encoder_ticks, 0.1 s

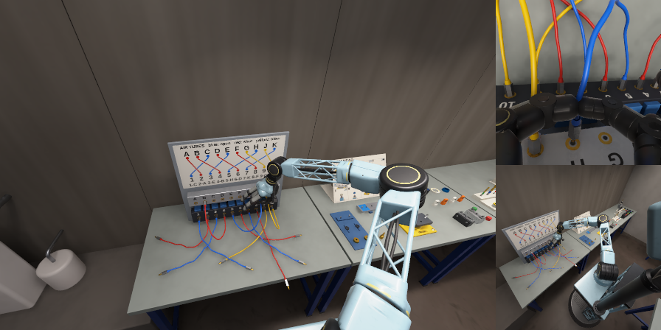R joints 51 74 74 100 -69 57 -53, 767 9 197, 10 26 -96, -10 96 25, 0, tips 0 -11 157, 30 95 176, 0 7 159, -30 95 176. Torso joints 686. Base. Head -9 36. Camera 27 190 1004, 80 -12 -58, -15 -99 0
2623,2895,2888,3190,1259,2699,1447,0,0,-11,157,30,95,176,0,7,159,-30,95,176,686,0,0,2048,1950,2453

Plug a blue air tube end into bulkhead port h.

2613,2900,2885,3173,1261,2700,1441,0,0,5,147,30,95,176,0,-16,141,-30,95,176,686,0,0,2048,1948,2453
